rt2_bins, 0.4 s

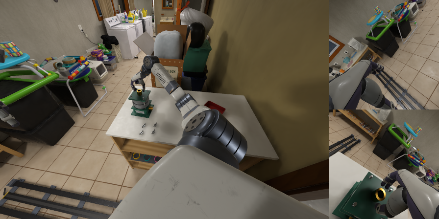R 581 -520 206, 0 0 -100, 95 32 0, 46, tips 15 16 125, 23 77 125, 6 77 125, -10 40 66, -21 39 59. L 625 -5 405, 0 0 -100, -100 0 0, 96, tips 15 12 123, 21 -106 124, 4 -106 125, -13 -107 122, -28 -104 102. Base. Head -58 46. Camera 92 -69 660, 37 -60 -72, -85 -52 0

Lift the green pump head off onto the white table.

0 128 128 112 128 128 128 168 128 133 128 128 122 128 128 122 128 128 128 128 128 128 128 128 128 128 128 128 128 0 128 128 128 128 128 128 128 128 128 128 128 128 128 128 128 128 128 128 128 128
